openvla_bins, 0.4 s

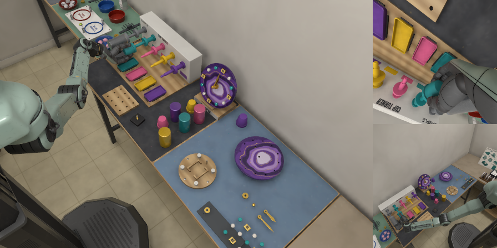R -312 -403 1603, 80 -48 36, -8 51 86, 37, tips 18 29 148, 31 85 150, 8 85 150, -13 51 67. Base. Camera 1210, 1 -57 -82

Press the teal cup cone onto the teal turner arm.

144 118 136 128 128 128 49 129 129 126 128 129 129 128 128 128 128 128 128 128 128 128
